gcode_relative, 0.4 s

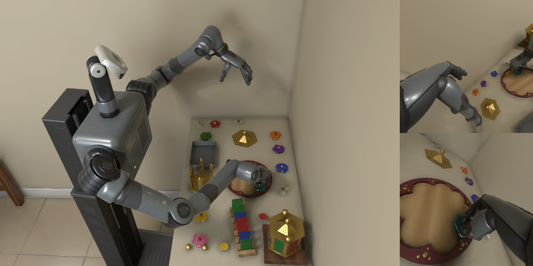R 564 183 812, 3 3 -100, 46 89 4, 4, tips 17 39 122, 24 57 123, 6 60 124, -14 43 57. L 423 437 1186, 0 0 -100, -100 0 0, 96, tips 17 13 122, 29 -106 123, 6 -107 125, -18 -107 121. Base. Camera 590 -847 2050, -19 72 -67, 98 20 -6

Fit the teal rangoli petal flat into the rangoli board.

T1 G91 G1 X0.1 Y0.2 Z-3.6 A0.0 B0.0 C0.0 S2.5
T1 M100 (thumb) -1.0 -21.0 8.2
T1 M100 (index) 0.0 7.9 2.7
T1 M100 (middle) 0.0 15.0 6.9
